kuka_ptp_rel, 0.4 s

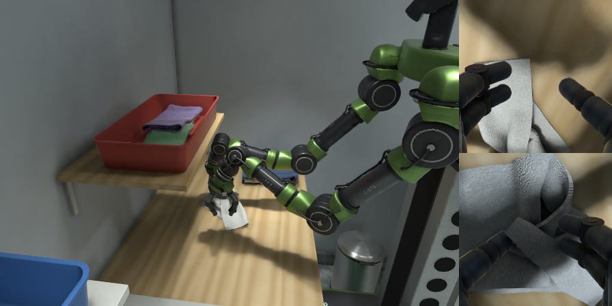R joints -3 35 71 -12 -86 -162, 661 -213 57, -31 0 -95, -90 30 30, 40, tips 0 -29 145, 12 28 147, -12 28 147. L joints -25 29 87 -23 -86 -147, 629 9 102, -6 1 -100, 97 23 -5, 42, tips 0 30 145, 12 -29 146, -12 -29 146. Torso joints 540. Base. Camera 469 963 806, 13 -89 -43, -99 -14 0

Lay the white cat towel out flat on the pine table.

R: PTP_REL {A1 -0.21, A2 -0.98, A3 2.07, A4 -0.06, A5 -1.11, A6 -0.05}
L: GRIP(42.3)
